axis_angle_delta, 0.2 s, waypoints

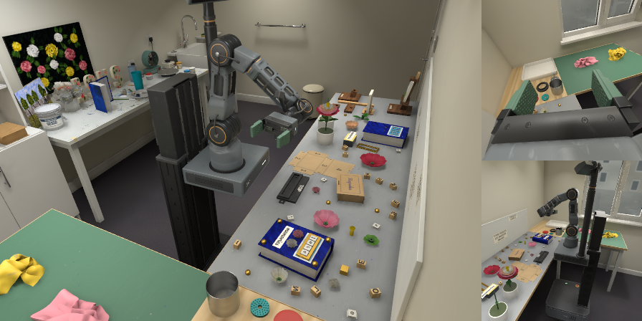R 319 -184 1210, -28 -96 -9, -96 28 5, 94. Base. Camera 653 -1017 1677, -39 76 -53, 90 43 -5

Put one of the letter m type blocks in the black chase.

position: 3.3 3.3 -2.6; rotation: 0.23 0.23 0.94 16.6; gripper: 5.4
base: 0.0 0.0 0.0
